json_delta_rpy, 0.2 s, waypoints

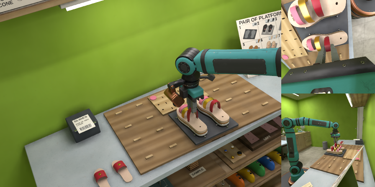R 616 100 944, -1 -1 -100, -93 36 0, 17. Camera 15 870 1746, 62 -53 -58, -71 -69 -13

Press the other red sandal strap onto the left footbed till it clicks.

{"arm": {"position": {"x": 0.0, "y": 0.7, "z": -10.2}, "rotation": {"roll": 0.3, "pitch": -0.2, "yaw": 0.0}, "grip": 0.00}}
